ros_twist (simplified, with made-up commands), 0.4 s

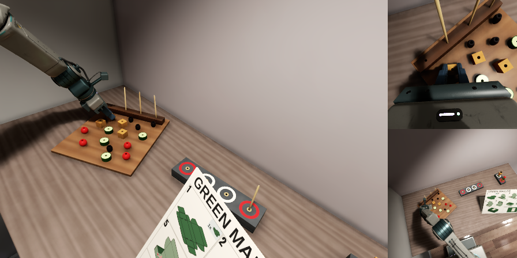R 688 235 38, 49 -8 -87, -17 -99 0, 22. Base. Camera 363 -480 547, 61 51 -61, 68 -72 8

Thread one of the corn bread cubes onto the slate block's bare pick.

twist: {linear: {x: 0.000, y: -0.008, z: 0.040}, angular: {x: 0.00, y: 0.00, z: -0.03}}
gripper: {position: 0.021}
cmd_vel: {linear: {x: 0.000, y: 0.000}, angular: {z: 0.000}}
